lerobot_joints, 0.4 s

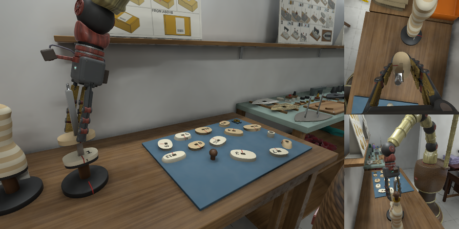R joints -30 32 23 71 20 48 102, 622 425 163, -2 29 -96, 100 8 0, 56. Torso joints 184. Camera 148 473 355, 76 -55 -34, -58 -81 1
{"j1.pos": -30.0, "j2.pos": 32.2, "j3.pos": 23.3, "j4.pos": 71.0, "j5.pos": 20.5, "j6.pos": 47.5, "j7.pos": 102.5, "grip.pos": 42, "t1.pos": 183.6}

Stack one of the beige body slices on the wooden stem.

{"j1.pos": -30.1, "j2.pos": 34.7, "j3.pos": 24.9, "j4.pos": 70.5, "j5.pos": 21.7, "j6.pos": 44.1, "j7.pos": 100.8, "grip.pos": 52, "t1.pos": 183.6}
